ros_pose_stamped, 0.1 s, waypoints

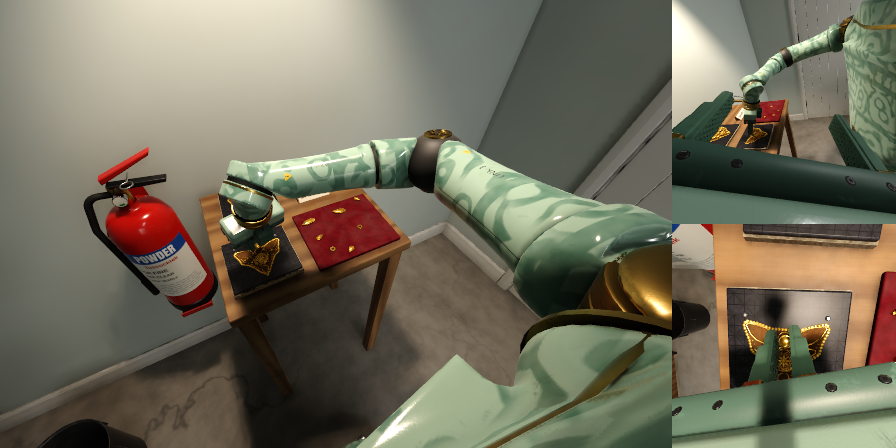R 574 -105 848, 33 5 -94, 14 -99 0, 14. L 358 256 1148, 2 -100 -7, -91 1 -41, 110. Camera 165 -45 1298, 57 -39 -72, -56 -83 0
right_pose: {position: {x: 0.5743, y: -0.1048, z: 0.8483}, orientation: {x: -0.983, y: -0.068, z: -0.170, w: 0.014}}
right_gripper: {position: 0.0137}
left_pose: {position: {x: 0.3580, y: 0.2564, z: 1.1477}, orientation: {x: 0.403, y: -0.610, z: 0.576, w: 0.365}}
left_gripper: {position: 0.1100}

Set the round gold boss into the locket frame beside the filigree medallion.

right_pose: {position: {x: 0.5731, y: -0.1043, z: 0.8382}, orientation: {x: -0.983, y: -0.068, z: -0.170, w: 0.014}}
right_gripper: {position: 0.0097}
left_pose: {position: {x: 0.3581, y: 0.2554, z: 1.1476}, orientation: {x: 0.401, y: -0.611, z: 0.575, w: 0.368}}
